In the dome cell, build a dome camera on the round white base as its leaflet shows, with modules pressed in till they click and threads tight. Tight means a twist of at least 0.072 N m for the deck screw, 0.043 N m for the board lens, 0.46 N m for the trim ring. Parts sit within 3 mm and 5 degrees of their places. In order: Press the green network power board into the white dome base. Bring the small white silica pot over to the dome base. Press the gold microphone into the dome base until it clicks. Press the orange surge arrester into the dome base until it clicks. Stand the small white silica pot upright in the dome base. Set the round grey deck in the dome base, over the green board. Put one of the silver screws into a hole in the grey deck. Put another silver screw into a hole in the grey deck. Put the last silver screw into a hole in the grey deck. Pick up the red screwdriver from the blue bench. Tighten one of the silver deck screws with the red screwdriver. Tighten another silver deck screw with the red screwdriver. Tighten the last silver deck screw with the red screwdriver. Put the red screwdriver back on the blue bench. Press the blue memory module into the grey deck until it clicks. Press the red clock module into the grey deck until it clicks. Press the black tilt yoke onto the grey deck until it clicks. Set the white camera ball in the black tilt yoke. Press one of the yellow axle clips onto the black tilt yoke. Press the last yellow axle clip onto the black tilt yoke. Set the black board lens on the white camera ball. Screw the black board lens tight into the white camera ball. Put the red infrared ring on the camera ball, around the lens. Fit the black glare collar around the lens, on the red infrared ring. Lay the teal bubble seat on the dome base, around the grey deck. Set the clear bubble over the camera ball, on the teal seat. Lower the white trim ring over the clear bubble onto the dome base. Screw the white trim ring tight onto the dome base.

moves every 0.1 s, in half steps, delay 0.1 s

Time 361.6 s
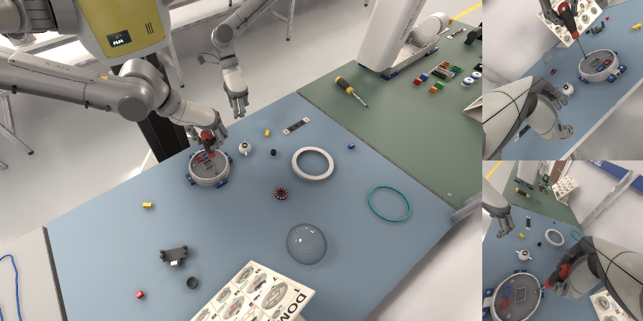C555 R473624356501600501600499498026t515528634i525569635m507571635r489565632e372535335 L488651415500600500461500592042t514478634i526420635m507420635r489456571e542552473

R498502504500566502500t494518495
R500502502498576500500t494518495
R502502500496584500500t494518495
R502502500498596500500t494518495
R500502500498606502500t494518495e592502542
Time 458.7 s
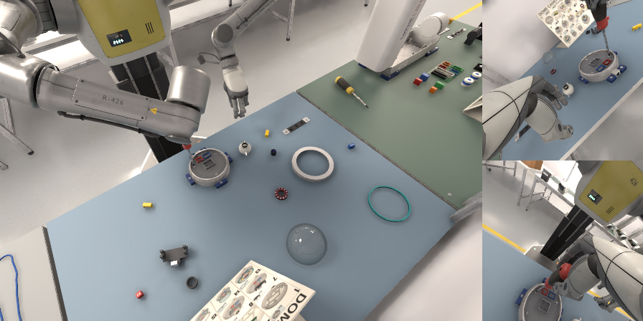C555 R453624364499600500454500589026t515528634i525570635m507571635r489565632e389549337 L488651415500600500461500592042t514478634i526420635m507420635r489456571e542552473

R494502502502614498500t493518495
R496504502502614496500t493518495
R496504502502616496500t493518495
R496502502502614496500t493518495
R498504502502614498500t493518495
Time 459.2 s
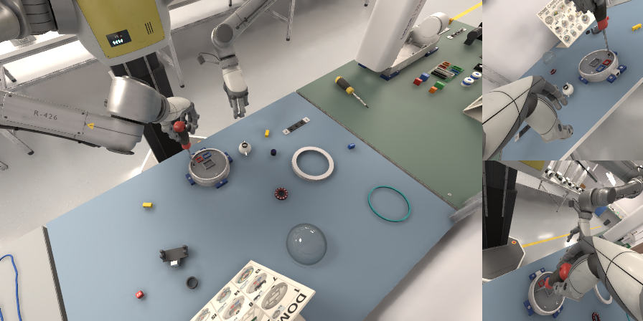C555 R453624365500600500553500585026t515528634i525569635m507570635r489565632e363545331 L488651415500600500461500592042t514478634i526420635m507420635r489456571e542552473

R500504506502614498500t493518495
R500502508502598498500t493518495
R500502504500578498500t493518495m500496499e588366582
R498502498498550498500t493518495
Rt493518495
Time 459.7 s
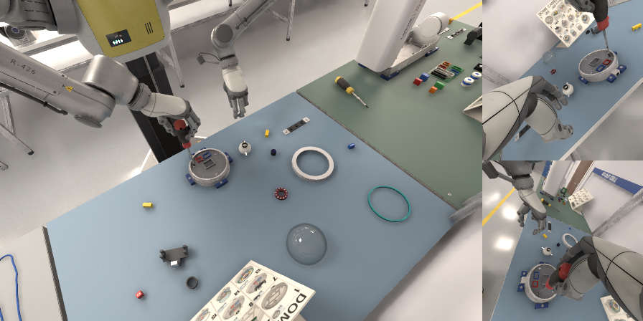C555 R453625366501600502599499511026t515528634i525570635m507571635r489565632e369514344 L488651415500600500461500592042t514478634i526420635m507420635r489456571e542552473

R494502496t493518495
Rt493518495
Rt493518495
Rt493518495
Rt493518495
